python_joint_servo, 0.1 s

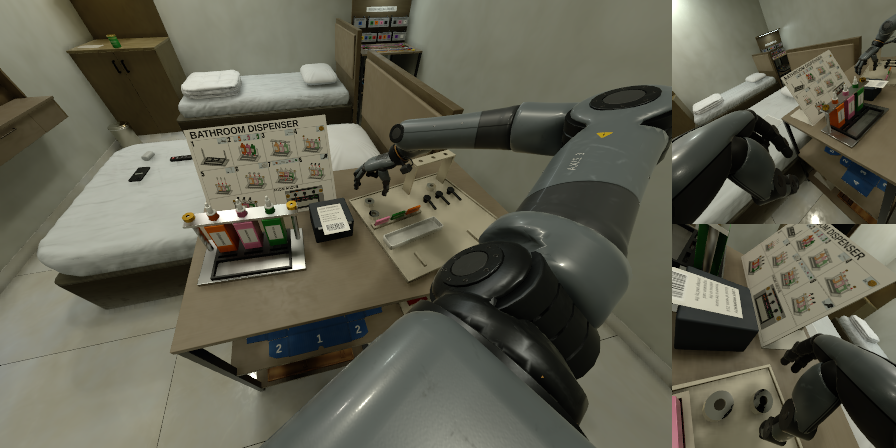R joints 37 106 -59 98 129 -34 -40, 510 -511 81, 1 -1 -100, 90 44 0, 79, tips 17 2 123, 28 97 125, 6 97 124, -13 40 67. L joints 62 74 -33 70 121 -86 -28, 616 356 304, -16 -30 -94, -68 72 -12, 12, tips 17 -26 124, 25 -67 125, 6 -44 75, -13 -40 66. Torso joints 611. Base. Head -38 48. Camera 112 -48 564, 53 -41 -74, -62 -79 0
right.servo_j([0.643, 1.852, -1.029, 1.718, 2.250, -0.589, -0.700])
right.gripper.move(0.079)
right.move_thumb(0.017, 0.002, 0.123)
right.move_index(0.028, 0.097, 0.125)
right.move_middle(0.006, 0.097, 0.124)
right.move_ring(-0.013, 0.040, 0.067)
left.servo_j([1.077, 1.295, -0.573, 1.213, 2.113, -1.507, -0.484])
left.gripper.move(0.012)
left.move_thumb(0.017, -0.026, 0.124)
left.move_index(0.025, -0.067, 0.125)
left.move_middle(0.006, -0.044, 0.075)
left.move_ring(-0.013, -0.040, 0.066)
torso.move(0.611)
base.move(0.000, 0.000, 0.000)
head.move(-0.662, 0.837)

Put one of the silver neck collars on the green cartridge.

right.servo_j([0.622, 1.821, -1.037, 1.696, 2.264, -0.569, -0.730])
right.gripper.move(0.058)
right.move_thumb(0.017, 0.011, 0.124)
right.move_index(0.027, 0.085, 0.125)
right.move_middle(0.006, 0.086, 0.124)
right.move_ring(-0.013, 0.041, 0.066)
left.servo_j([1.076, 1.296, -0.573, 1.214, 2.113, -1.507, -0.485])
left.move_index(0.026, -0.066, 0.125)
left.move_middle(0.006, -0.043, 0.075)
